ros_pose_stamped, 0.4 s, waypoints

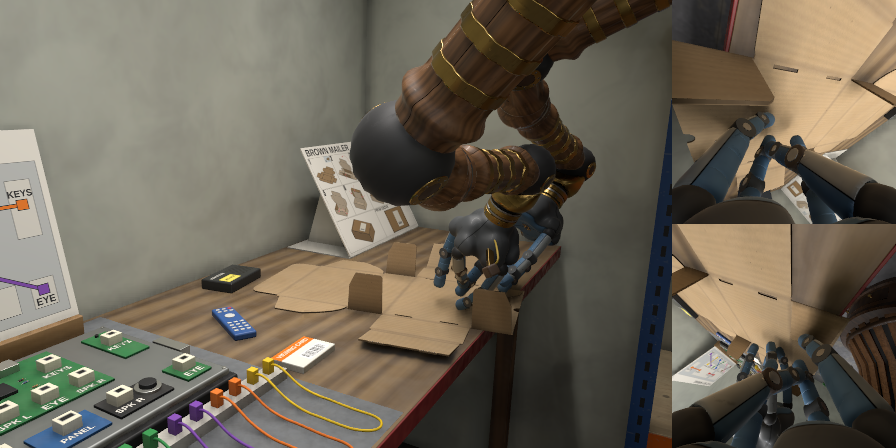R 571 -302 58, 22 66 -72, -95 31 0, 0, tips 0 28 159, 35 9 190, -1 36 190, -32 4 190. L 594 -182 40, 50 -7 -86, 13 99 0, 0, tips 0 -25 162, 28 -5 187, -1 -34 190, -32 -4 189. Base. Camera 30 727 401, 68 -70 -22, -72 -70 1
right_pose: {position: {x: 0.5711, y: -0.3023, z: 0.0585}, orientation: {x: -0.543, y: 0.751, z: 0.220, w: 0.305}}
right_gripper: {position: 0.0000}
right_thumb: {thumb_x: 0.0000, thumb_y: 0.0282, thumb_z: 0.1591}
right_index: {index_x: 0.0350, index_y: 0.0087, index_z: 0.1899}
right_middle: {middle_x: -0.0010, middle_y: 0.0356, middle_z: 0.1899}
right_ring: {ring_x: -0.0316, ring_y: 0.0036, ring_z: 0.1897}
left_pose: {position: {x: 0.5939, y: -0.1816, z: 0.0405}, orientation: {x: 0.062, y: 0.963, z: -0.019, w: 0.261}}
left_gripper: {position: 0.0000}
left_thumb: {thumb_x: 0.0000, thumb_y: -0.0255, thumb_z: 0.1623}
left_index: {index_x: 0.0277, index_y: -0.0053, index_z: 0.1869}
left_middle: {middle_x: -0.0009, middle_y: -0.0342, middle_z: 0.1898}
left_ring: {ring_x: -0.0319, ring_y: -0.0038, ring_z: 0.1894}
base: {forward: 0.0000, left: 0.0000, turn_left: 0.000}

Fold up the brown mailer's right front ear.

right_pose: {position: {x: 0.5710, y: -0.3015, z: 0.0532}, orientation: {x: -0.542, y: 0.752, z: 0.219, w: 0.305}}
right_thumb: {thumb_x: 0.0000, thumb_y: 0.0307, thumb_z: 0.1566}
right_index: {index_x: 0.0318, index_y: 0.0038, index_z: 0.1893}
right_middle: {middle_x: -0.0010, middle_y: 0.0347, middle_z: 0.1899}
right_ring: {ring_x: -0.0316, ring_y: 0.0037, ring_z: 0.1897}
left_pose: {position: {x: 0.5913, y: -0.1823, z: 0.0317}, orientation: {x: 0.062, y: 0.963, z: -0.020, w: 0.260}}
left_thumb: {thumb_x: 0.0000, thumb_y: -0.0266, thumb_z: 0.1613}
left_index: {index_x: 0.0745, index_y: -0.0093, index_z: 0.1910}
left_middle: {middle_x: -0.0009, middle_y: -0.0328, middle_z: 0.1894}
left_ring: {ring_x: -0.0319, ring_y: -0.0040, ring_z: 0.1892}
base: {forward: 0.0000, left: 0.0001, turn_left: 0.000}
